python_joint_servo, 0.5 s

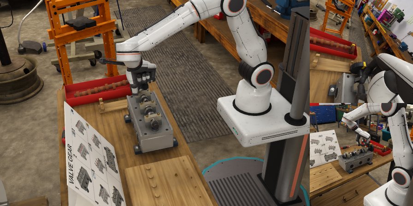R joints -4 18 95 -65 106 95, 558 -93 155, 0 0 -100, -47 -89 0, 0, tips 25 55 155, 26 79 157, 9 63 89, -15 61 80, -31 59 73. Torso joints 472. Base. Camera 758 1172 958, -17 -81 -56, -97 24 -5
arm.servo_j([-0.063, 0.320, 1.665, -1.128, 1.855, 1.657])
arm.gripper.move(0.000)
arm.move_thumb(0.025, 0.055, 0.155)
arm.move_index(0.026, 0.079, 0.157)
arm.move_middle(0.009, 0.063, 0.089)
arm.move_ring(-0.015, 0.061, 0.080)
arm.move_little(-0.031, 0.059, 0.073)
torso.move(0.472)
base.move(0.000, 0.000, 0.000)

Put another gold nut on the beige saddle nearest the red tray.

arm.servo_j([0.101, 0.596, 1.259, -1.074, 2.496, 2.003])
arm.move_thumb(0.026, 0.063, 0.151)
arm.move_index(0.028, 0.070, 0.153)
arm.move_middle(0.009, 0.064, 0.090)
arm.move_ring(-0.015, 0.061, 0.079)
arm.move_little(-0.030, 0.059, 0.073)
